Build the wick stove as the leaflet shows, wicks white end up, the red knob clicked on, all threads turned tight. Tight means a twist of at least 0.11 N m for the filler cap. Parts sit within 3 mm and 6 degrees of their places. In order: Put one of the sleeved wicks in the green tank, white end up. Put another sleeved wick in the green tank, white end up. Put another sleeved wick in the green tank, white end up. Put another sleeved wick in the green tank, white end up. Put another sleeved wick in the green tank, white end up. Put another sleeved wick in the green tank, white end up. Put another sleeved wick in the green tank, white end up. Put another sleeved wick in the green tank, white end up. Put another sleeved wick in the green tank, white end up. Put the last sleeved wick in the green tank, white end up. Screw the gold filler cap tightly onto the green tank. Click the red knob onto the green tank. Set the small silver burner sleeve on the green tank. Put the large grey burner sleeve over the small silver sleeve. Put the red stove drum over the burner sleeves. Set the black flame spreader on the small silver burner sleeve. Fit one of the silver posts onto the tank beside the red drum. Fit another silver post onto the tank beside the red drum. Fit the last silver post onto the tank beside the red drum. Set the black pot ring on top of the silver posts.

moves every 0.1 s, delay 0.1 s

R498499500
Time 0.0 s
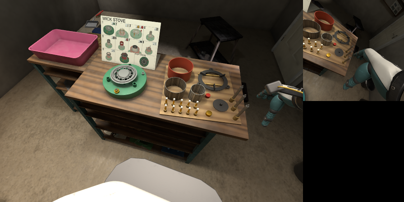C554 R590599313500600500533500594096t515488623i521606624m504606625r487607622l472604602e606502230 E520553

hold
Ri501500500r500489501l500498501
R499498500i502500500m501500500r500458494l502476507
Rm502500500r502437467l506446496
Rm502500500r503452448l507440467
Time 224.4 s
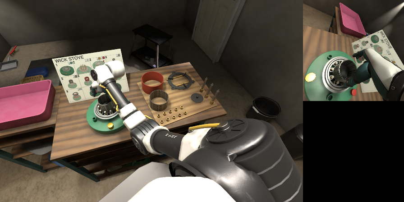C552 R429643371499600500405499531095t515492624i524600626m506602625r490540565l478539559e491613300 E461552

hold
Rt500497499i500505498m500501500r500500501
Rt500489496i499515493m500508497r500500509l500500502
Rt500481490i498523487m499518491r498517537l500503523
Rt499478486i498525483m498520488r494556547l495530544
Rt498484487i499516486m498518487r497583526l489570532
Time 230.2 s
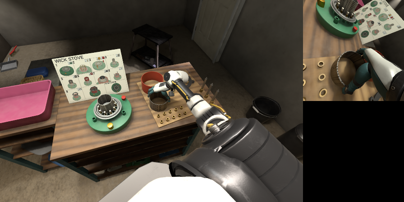C552 R506673392500600500405500532096t516479618i521615619m504613621r487609620l472605602e551610311 E461552

R481475498i500486505
R468469497500499500500
R458465496
R454463495t497507502i499489504
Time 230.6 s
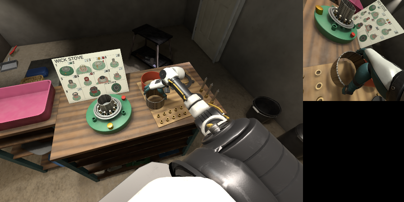C552 R496663391500600500405500531096t516478618i522615619m504613622r488609621l472605602e547611311 E461552

R454461495
R455461494499500501500t496507502i499487505m501491502r500497501
R457460493
R457460492
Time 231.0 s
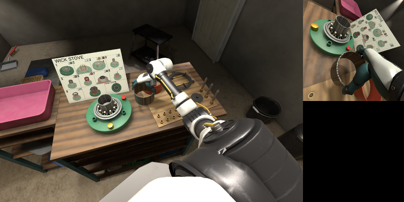C552 R481651389500600499405500531096t515478617i521615619m504613622r487609621l472605602e539613312 E461552

R457460490
R455461488500501500500
R454465486
R453469484
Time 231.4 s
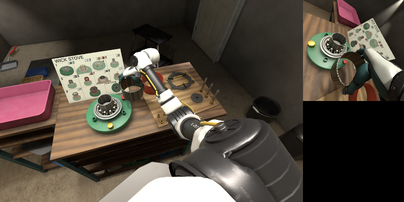C552 R464636386500600499405500532096t515478617i521615619m504613622r487609621l472605602e524613313 E461552

R451476481t498507503r501496501
R449482478
R449490476
R450496475
